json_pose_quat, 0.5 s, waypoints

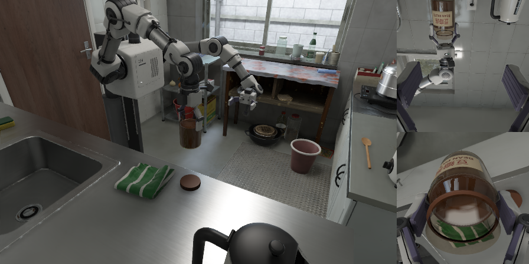R 607 -358 149, 0 0 -100, 95 -30 0, 80. L 678 -22 110, -1 -100 0, 100 -1 0, 96. Camera 1020 -1051 582, -41 76 -50, 88 48 1
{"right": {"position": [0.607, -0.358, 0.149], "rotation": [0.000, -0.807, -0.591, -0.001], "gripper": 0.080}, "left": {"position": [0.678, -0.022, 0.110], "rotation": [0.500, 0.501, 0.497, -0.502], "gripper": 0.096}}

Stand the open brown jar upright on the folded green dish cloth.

{"right": {"position": [0.550, -0.533, 0.142], "rotation": [-0.001, -0.860, -0.510, -0.001], "gripper": 0.070}}
